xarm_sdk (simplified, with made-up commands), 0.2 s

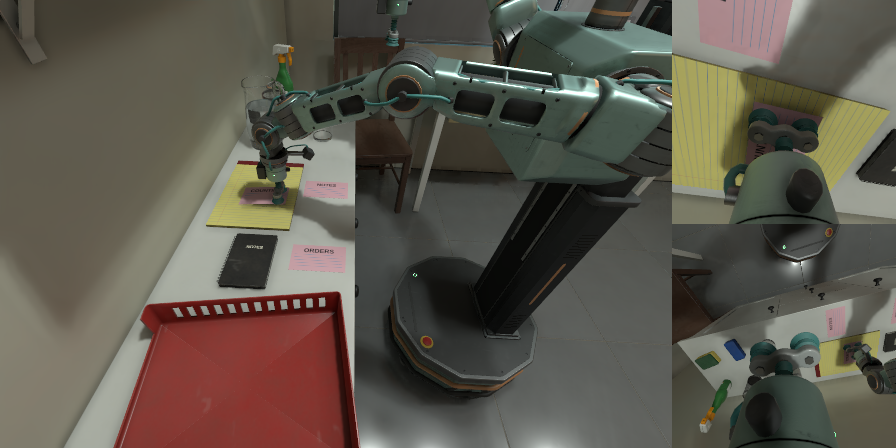R 409 -214 345, 0 0 -100, 0 100 0, 40. L 687 29 18, -1 1 -100, 0 100 1, 0. Camera 515 681 545, 2 -72 -69, -100 -5 3
right.set_servo_cartesian([409.1, -214.1, 344.6, -179.9, 0.1, -180.0])
right.set_gripper_position(850)
left.set_servo_cartesian([687.2, 28.9, 17.6, 179.4, -0.8, 180.0])
left.set_gripper_position(0)

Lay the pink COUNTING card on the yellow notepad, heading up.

right.set_servo_cartesian([408.3, -213.8, 344.9, -179.9, 0.1, -180.0])
left.set_servo_cartesian([687.3, 28.9, 6.5, 179.5, -0.4, 179.9])
